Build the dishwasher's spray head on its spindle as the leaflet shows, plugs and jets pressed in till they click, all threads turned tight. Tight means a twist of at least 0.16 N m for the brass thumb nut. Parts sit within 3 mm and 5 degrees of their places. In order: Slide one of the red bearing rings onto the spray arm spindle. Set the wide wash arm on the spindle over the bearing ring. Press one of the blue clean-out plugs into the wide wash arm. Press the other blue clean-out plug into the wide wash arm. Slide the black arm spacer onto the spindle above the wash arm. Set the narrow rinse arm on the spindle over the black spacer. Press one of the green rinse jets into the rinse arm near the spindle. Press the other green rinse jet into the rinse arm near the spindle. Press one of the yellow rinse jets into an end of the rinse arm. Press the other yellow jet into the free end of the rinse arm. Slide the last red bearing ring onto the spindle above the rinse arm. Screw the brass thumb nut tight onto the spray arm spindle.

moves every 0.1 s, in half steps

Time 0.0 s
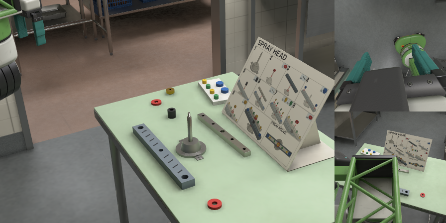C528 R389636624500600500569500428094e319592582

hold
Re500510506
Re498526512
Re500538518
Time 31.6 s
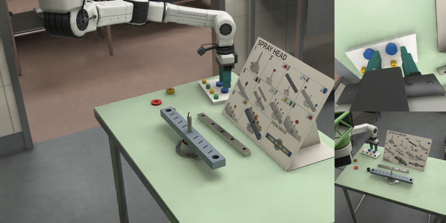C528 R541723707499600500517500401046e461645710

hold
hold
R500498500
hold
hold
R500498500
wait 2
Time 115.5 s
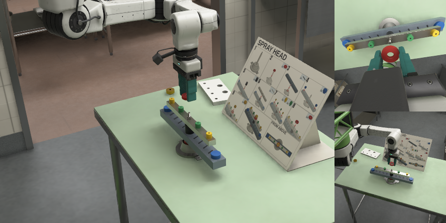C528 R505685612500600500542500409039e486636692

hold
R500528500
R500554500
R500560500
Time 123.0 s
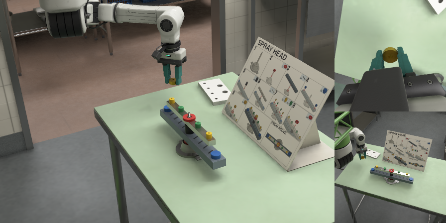C528 R492709688500600500591500458033e417646722

R519464392500508500500
R517464393498508501500
R517466393498508501500
R518466395500508500500e597496480
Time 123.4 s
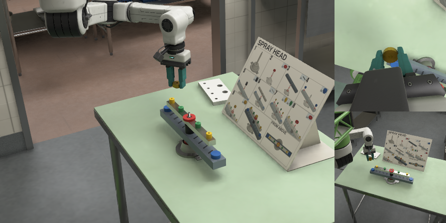C528 R496701665500600500588500452033e435646720

R518466395500508500500e601490475
R518466395500508500500e606490464
R517466393498508501500e606494456
R517466393498508501500e607490447
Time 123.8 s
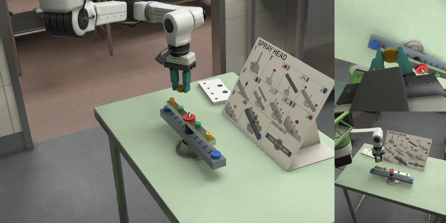C528 R500694643500600500585500447033e457644713

R518466395500508500500e608480439
R518466397500508500500e604454438
R518468401499508498500e594448435
R513472418
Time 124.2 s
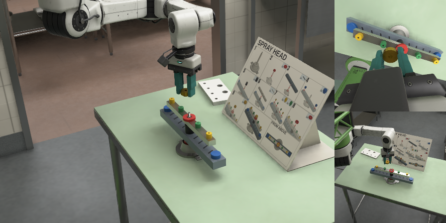C528 R503687621500600501582500442033e479636699

R509478438498504501500
R506488466
R503496489
hold
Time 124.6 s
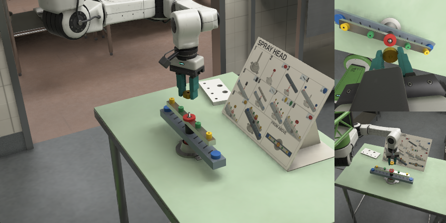C528 R505684612500600500581500441033e486635692

hold
R500530500
R500558500
R498562501
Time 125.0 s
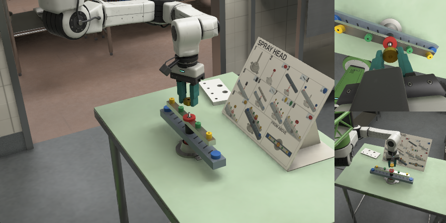C528 R505692612499600500581500441033e485639692

R498548501e493524498
R500532500e494514502
R500520500e498504501
R500516500e498506501
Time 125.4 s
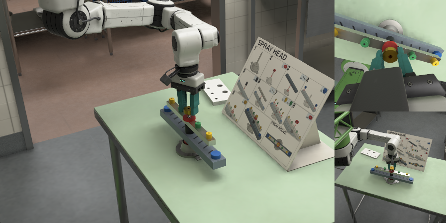C528 R505699612500600500581500441033e484643692

R500514500
R500508500
hold
hold
R500504500500544500500
